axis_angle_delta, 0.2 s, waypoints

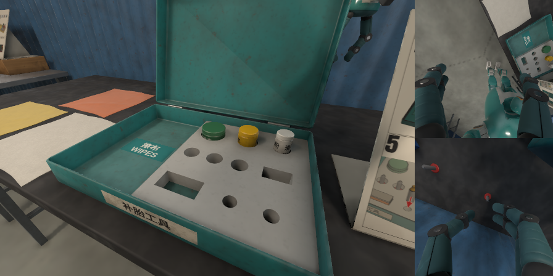R 440 -627 186, 2 0 -100, 42 91 1, 31, tips 0 -25 145, 12 23 147, -12 24 147. L 474 233 483, 0 0 -100, 0 -100 0, 126, tips 0 75 145, 12 -74 147, -12 -74 147. Base. Head -31 32. Camera 185 -47 241, 73 -44 -52, -52 -85 0

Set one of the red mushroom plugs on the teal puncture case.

right position: 1.4 0.3 -3.2; rotation: -0.32 0.69 -0.65 0.6; gripper: 3.2; thumb: 0.0 0.0 0.0; index: 0.0 0.0 0.0; middle: 0.0 0.0 0.0
left position: 0.0 0.0 0.0
head: 0.1 0.0
